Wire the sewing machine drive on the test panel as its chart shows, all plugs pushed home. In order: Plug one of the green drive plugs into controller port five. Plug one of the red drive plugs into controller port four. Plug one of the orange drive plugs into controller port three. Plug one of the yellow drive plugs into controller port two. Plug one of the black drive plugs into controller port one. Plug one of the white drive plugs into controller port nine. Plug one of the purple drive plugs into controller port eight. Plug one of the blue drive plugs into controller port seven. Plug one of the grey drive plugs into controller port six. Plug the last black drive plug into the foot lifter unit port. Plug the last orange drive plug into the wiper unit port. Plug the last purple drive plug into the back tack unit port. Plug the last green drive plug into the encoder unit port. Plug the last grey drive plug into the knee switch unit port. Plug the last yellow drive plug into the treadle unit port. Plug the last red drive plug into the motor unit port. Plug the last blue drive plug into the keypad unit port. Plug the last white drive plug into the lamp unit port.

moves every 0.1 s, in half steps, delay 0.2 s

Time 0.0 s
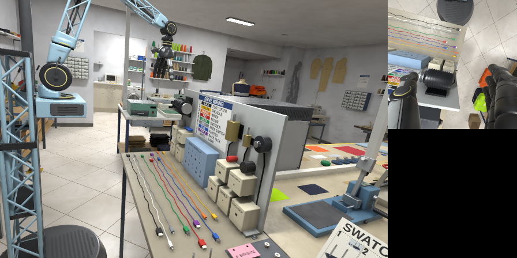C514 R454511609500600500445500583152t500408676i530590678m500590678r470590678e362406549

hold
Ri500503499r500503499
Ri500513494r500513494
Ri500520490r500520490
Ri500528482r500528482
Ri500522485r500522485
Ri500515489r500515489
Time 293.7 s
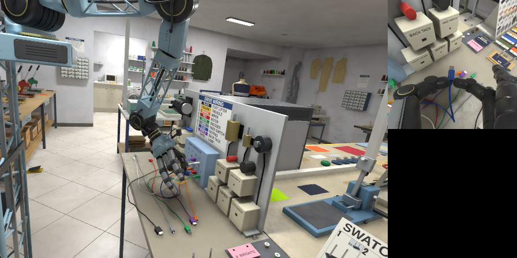C514 R500602464571568480475499403007t500481659i530598675m500511661r470595677e481453434

R488502577503460498500
R488502577504460499500
R488504577504458499500
R488502577504458499500
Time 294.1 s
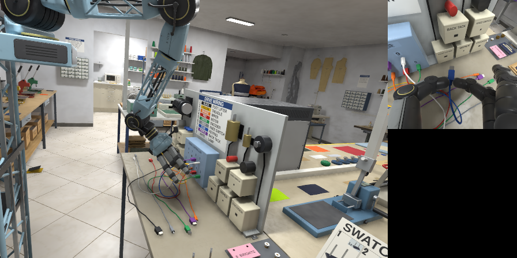C514 R497603480574567502502500400007t500481659i530598675m500511661r470595677e482454441

R488502577504458499500
R490502577506460501500
R490504577504460502500
R493504581503460500500
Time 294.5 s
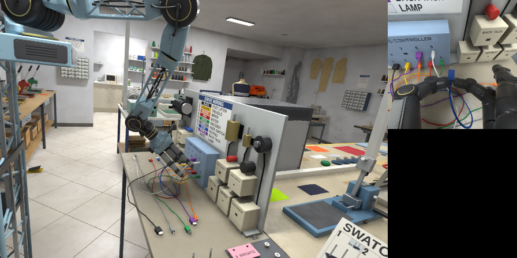C514 R495603496571566524530502405007t500482659i530598675m500511661r470595677e483453447

R493506585503462500500
R496512588503474500500
R503520585503488500500
R506528579501502502500
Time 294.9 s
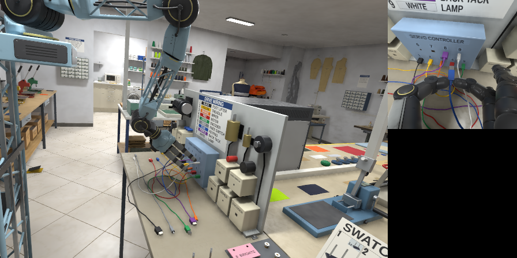C514 R492604513562565544555504416007t500482659i530598675m500511661r470595677e483452453

R512532570498514501500
R515532563498520501500
R514532559497522500500t500521486m500470478
R519520541499516498500
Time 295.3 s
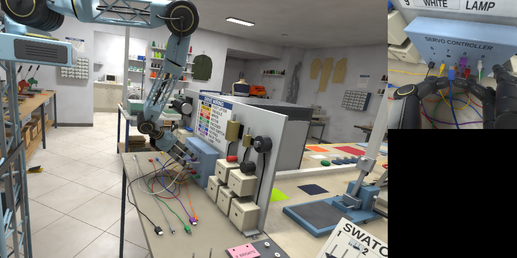C514 R494609529561566545556505417007t500482659i530598675m500511661r470595677e484458464

R520510525
R516500509500502500500
hold
hold
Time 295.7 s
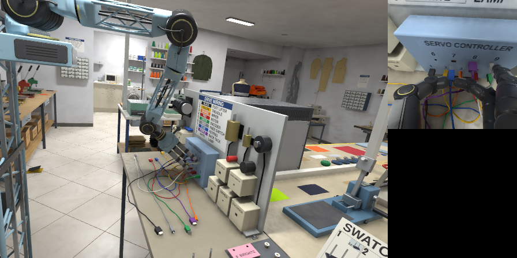C514 R497614538565566538547504412007t500482659i530598675m500511661r470595677e483464473

R501500502
hold
hold
hold
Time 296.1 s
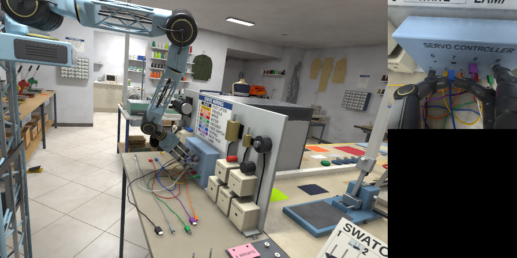C514 R498614539565566537546504411007t500482659i530598675m500511661r470595677e483464474

hold
hold
hold
hold
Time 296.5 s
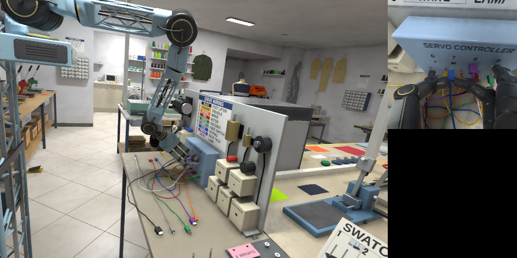C514 R498614539565566537546504412007t500482659i530598675m500511661r470595677e483464474

R501498502499502498500
R503498500497506500500
R502498503496510501500
R502498503496510501500
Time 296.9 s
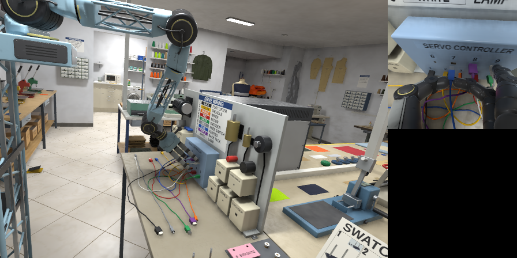C514 R498614539566566537546504411007t500482659i530598675m500511661r470595677e483464474

R503498505496510501500
R505498504496508501500
R507498503497506500500
R509498503497504500500
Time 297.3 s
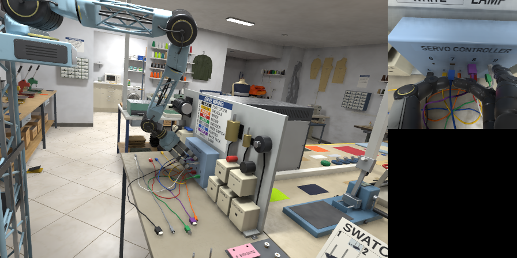C514 R499614539568567530539502408007t500482659i530598675m500511661r470595677e482463477

R509500503
R509498506
R507500503500500500500
hold
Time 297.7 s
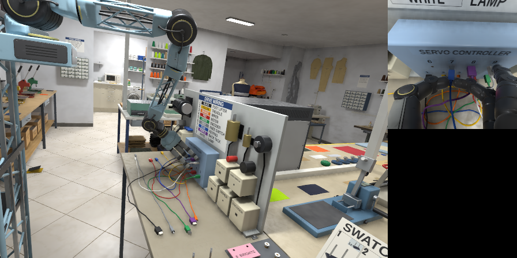C514 R501613540569567527537500407007t500482659i530598675m500511661r470595677e482463479

R503500500
hold
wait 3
R503500500497502500500
R503500500496502498500
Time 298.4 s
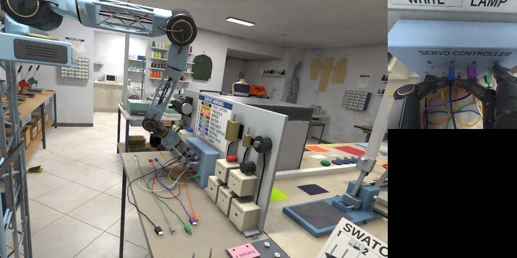C514 R501613540568567527537501407007t500482659i530598675m500511661r470595677e482463479

R504500502496502498500
R504500499496502498500
R504498499497504500500
R506500501496504498500
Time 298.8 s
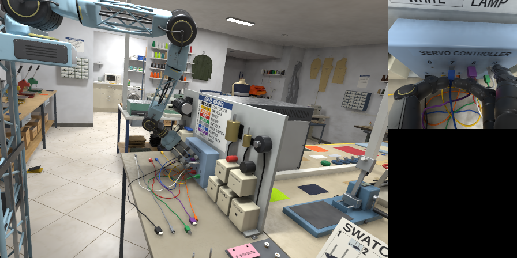C514 R501613540569568525536498407007t500482659i530598675m500511661r470595677e482463481

hold
R506500501496502498500
hold
R506500501496502498500
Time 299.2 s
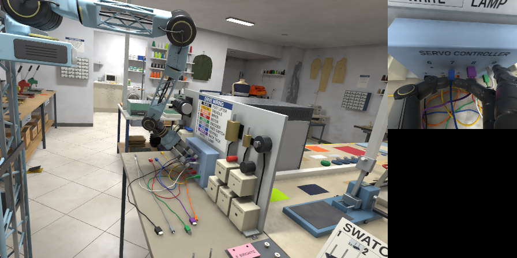C514 R501613540570567523534496406007t500482659i530598675m500512661r470595677e481463483

R507500500496504498500
R507500500496504498500
hold
R507500500496504498500
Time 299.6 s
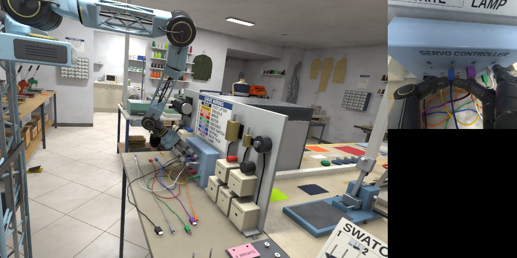C514 R501613540571567520532494406007t500482659i530598675m500512661r470595677e481463485

hold
R508500501496504498500
R507500500496502498500
R507500500496502498500
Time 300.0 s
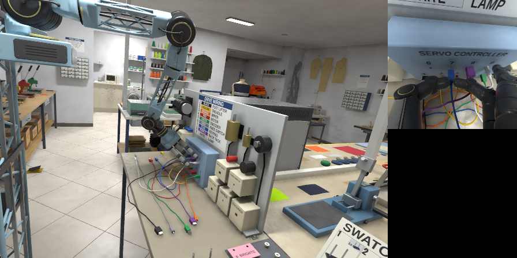C514 R501613540572567517530492405007t500482659i530598675m500512662r470595677e480463487

R506500501496502498500
R506498501496504498500
hold
R506500501497502500500
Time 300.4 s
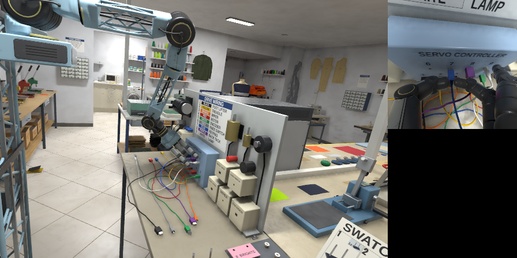C514 R502613540573567515529489405007t500483658i530598675m500512662r470595677e480463489

R506500501496502498500
R506500501496504498500
R506500501496504498500e495496518
Rm500468475
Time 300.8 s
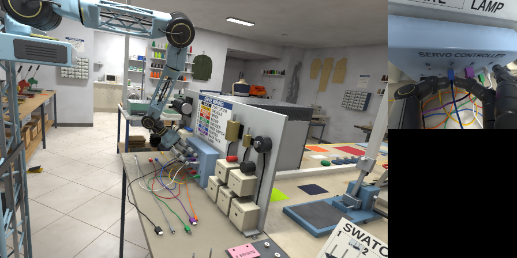C514 R502613540574567512527487405007t500483658i530598675m500513663r470595677e480463491

R507500500496502498500
R507500500496502498500
R507500500496504498500
R507500500496504498500
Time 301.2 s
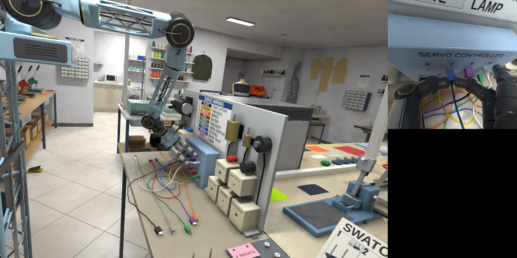C514 R502613540574566509526485404007t500483658i530598675m500513663r470595677e479463493

R508500501
R512498504497502500500
R516496506
R519496506
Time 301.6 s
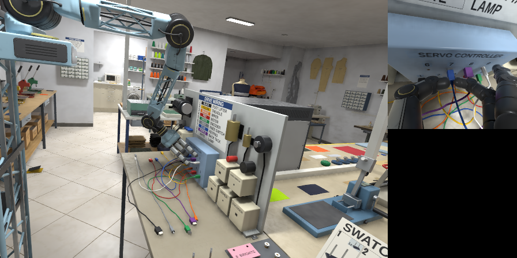C514 R502613540575566507524483404007t500483657i530598675m500513663r470595677e478463495

R522496507
R525498507
R525500507
R525504507
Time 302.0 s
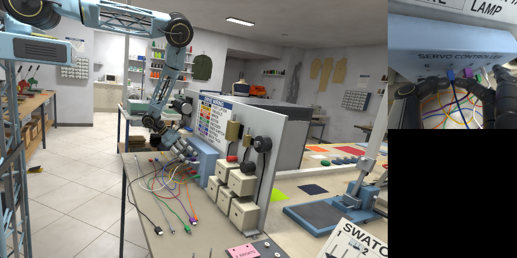C514 R502613540575566506523482404007t500484657i530598675m500513663r470595677e478462496

hold
R525504507
hold
R519502506
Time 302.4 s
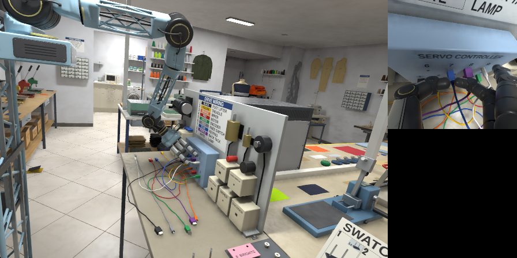C514 R502613541575566506523482404007t500484656i530598675m500514662r470595677e478463496

R514500502
R508500501
R506500501
R506500501
R506500501
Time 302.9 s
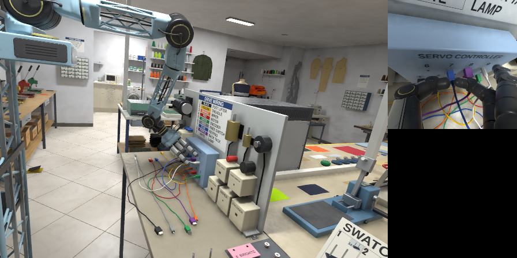C514 R502613541575566506523482404007t500484657i530598675m500514663r470595677e478463496

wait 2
Rt500517491i500503498m500470478r500503498
Rt500507496i500512492m500484488r500514492
Rt500496500i500520487m500501495r500520489
Rt500492501i500516490m500508497r500526483
Rt500491502i500515489m500509498r500517488
Ri500510492
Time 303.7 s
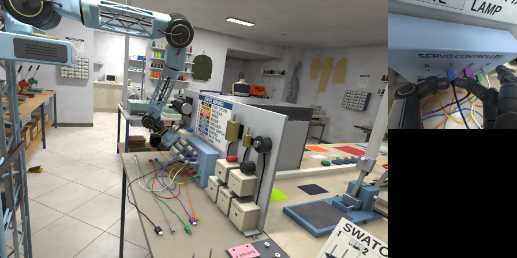C514 R502613541575566506523482404007t500483657i530608669m500514662r470606671e478463496

Rt500497501m500503501r500505496
hold
Rt500501500
Rr500502498
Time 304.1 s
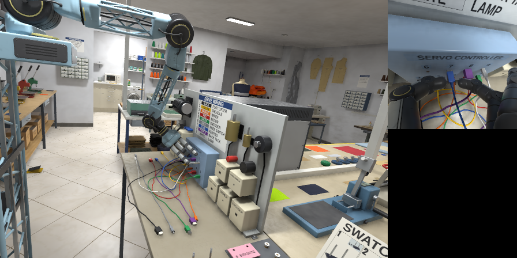C514 R503613541575566506523482404023t500476658i530624658m500522660r470623659e478463496

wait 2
R500500500501500502500r500503497
R497502500501500504500
R496502498499498506500
R496502498500498507500
R499502498500498507500
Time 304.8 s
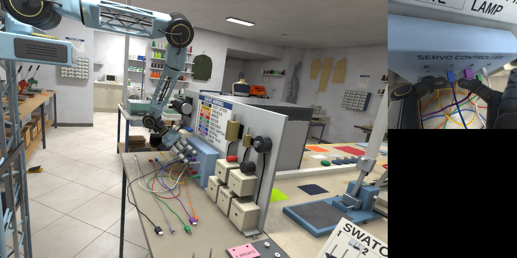C514 R503613541574567506523483404022t500476658i530625657m500522660r470623659e478463495

R499502498500500507500
R499502498500500507500
R496502498500500507500
R498504497500498507500
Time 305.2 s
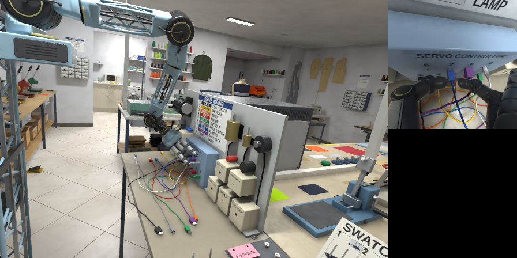C514 R502614540571570507525484405022t500476658i530625657m500522660r470623659e479461494

R496504498500498507500
hold
R497502500500500507500
R496502498500498507500
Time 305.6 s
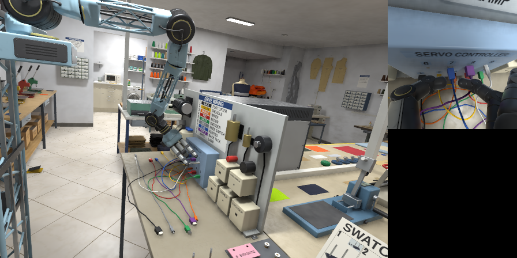C514 R502615540568573507527485405022t500476658i530625657m500522660r470623659e479459492

R499502498500498507500
R499502498500498507500
R499502498500500507500
hold
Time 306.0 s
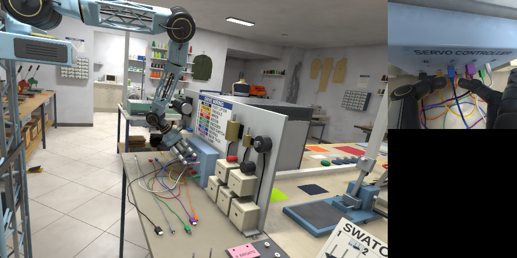C514 R501615540564576508528486405022t500476658i530625657m500522660r470623659e479458490

hold
hold
R499502498t500503500m500496500r500502498
R499502496t500505500m500495500
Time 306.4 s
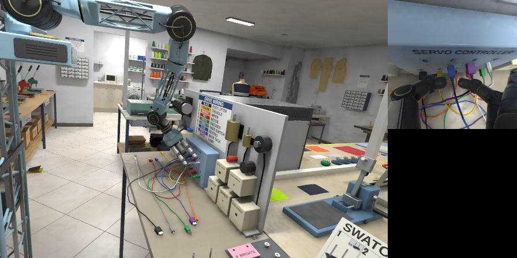C514 R501616540562578508529487405022t500476658i530625657m500522660r470623659e480457490

Rm500495500
R502500499t500504500m500495500
R503500500t500503500m500495500
R504500502t500503500m500495500
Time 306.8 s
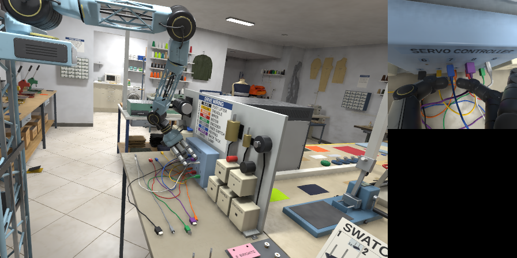C514 R501616539562578508529487405014t500480658i530625657m500517660r470622660e480457489

R507500503t500499500m500495500
R509498503m500495499
R512498504t500504498m500494497
R515496507t500511493i500496503m500484490r500499500
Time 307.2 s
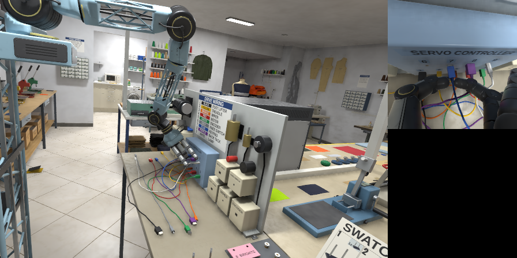C514 R501616539562578508529487405008t500481659i530625657m500513661r470622660e480457489

R517496507t500518489i500493506m500475483r500496503
R520496508t500520488i500493506m500473482r500493506
R522498504t500519488i500492506m500474483r500494505
R525502504i500492506r500495503
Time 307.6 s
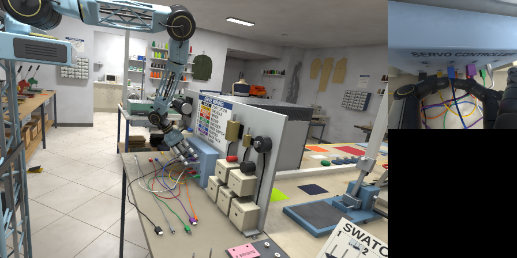C514 R502616540561579508529487405006t500482658i530620661m500511658r470616665e480457489

R525504504t500519488i500492506r500496503
R523504506i500492505r500497502
R519502503i500492505
R514500500t500520487i500493504
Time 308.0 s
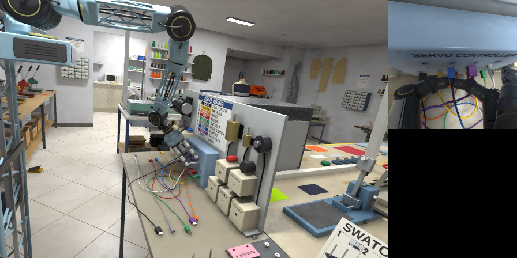C514 R502616540561578509529488405005t500482658i530612668m500510658r470607671e480457489

R509498499i500492504
R505496497m500474483r500499501
R502498496i500494503
R499500496t500521486i500494503r500499500
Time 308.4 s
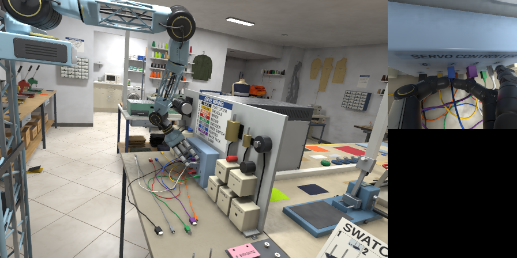C514 R503616540562578509529487405005t500482659i530602673m500510658r470608670e480457489

R499500496
Rt500522486m500474482r500502499
hold
hold
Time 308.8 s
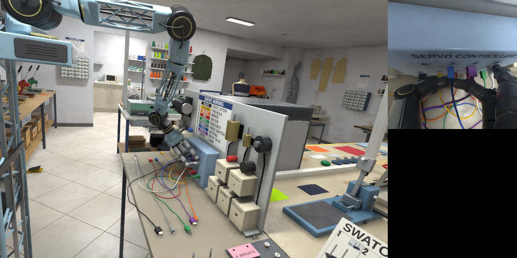C514 R503616540562578509529487405004t500481660i530596676m500509659r470603674e480457489

hold
Rt500522485m500473481
Rt500520487i500502499m500476483r500504497
Rt500510493i500514492m500490492r500510493
Rt500498498i500522487m500507499r500517487
Rt500494498m500513501
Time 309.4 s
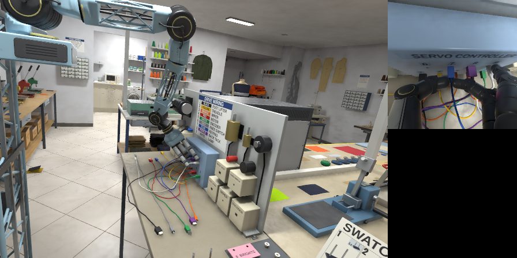C514 R502616540562578509529487405004t500482660i530595676m500509659r470606672e480457489

Rt500493498i500516489m500515502r500510492
R499500498500500500500t500494499i500511491m500511502r500505495
Rt500497500m500504501r500503497
Rt500499500
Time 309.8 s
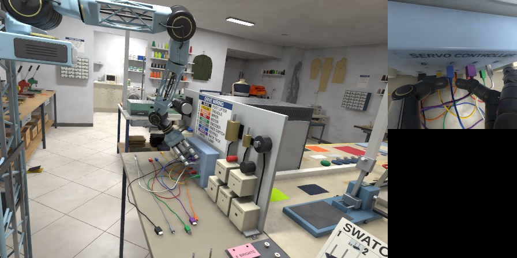C514 R502616540562578508529487405018t500478658i530617663m500519659r470622660e480457489

Rt500501500i500504496m500499500
R500498500t500501500
Rr500505496
hold
R497492500
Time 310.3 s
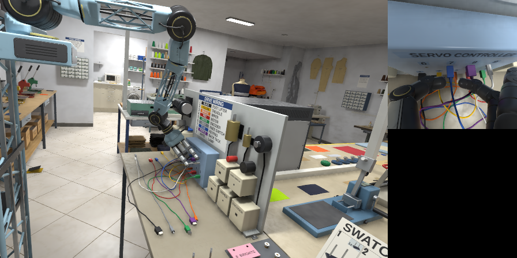C514 R502616540562578508529487405024t500475658i530622660m500523660r470621660e480457489

R489480498r500501499
R478464503
R466452514
R455440529500498500500
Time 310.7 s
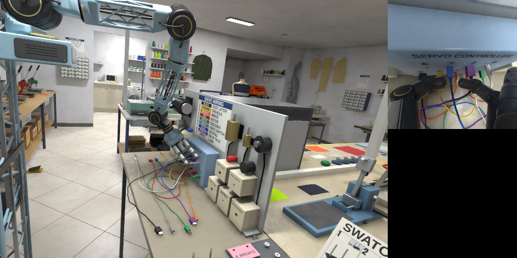C514 R502614540562578508529487405024t500476658i530622660m500522660r470625656e480455489

R438436543500494500500
R426444544499486498500
R420464539500474497500
R421484533502466496500
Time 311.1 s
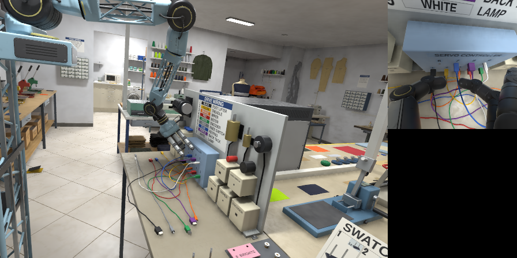C514 R493603545561578510531488406024t500476658i530622660m500522660r470625657e478446493

R427496529502462496500
R436506530502460496500
R440514532504458495500
R445518533504460495500
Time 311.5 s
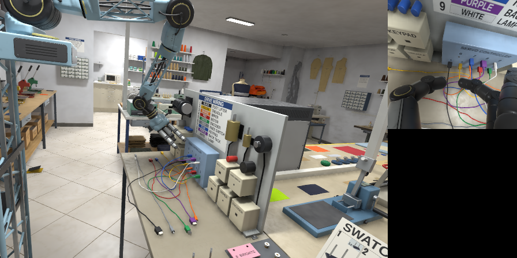C514 R477598552560577523549487414024t500476658i530622660m500522660r470625657e475443498

R448520534505460497500
R452522536505460497500
R451524534505460497500
R452522536505460497500
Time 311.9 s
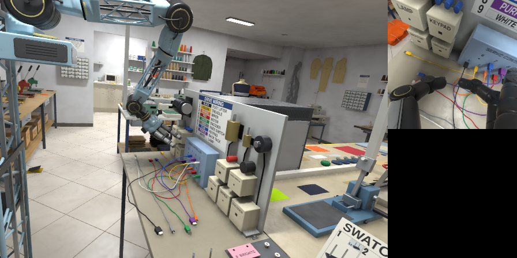C514 R465601559554574540571486431024t500476658i530622660m500522660r470625657e475448502

R454522535504460499500
R452522536504460499500
R452522536504460499500
R452522536506458498500
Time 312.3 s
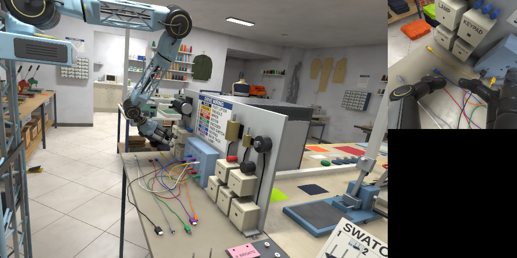C514 R455606567542572556587486453024t500476658i530622660m500522660r470625657e474453505

R454522535506460498500
R454522535506460501500
R454522535506460501500
R453528538506460501500
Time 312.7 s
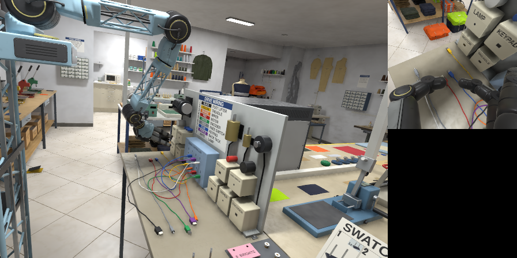C514 R445610574526569567597485478024t500476658i530622660m500522660r470625657e474458507

R450534537506460501500
R449546538506460501500
R447558539506460501500
R446568538504462502500
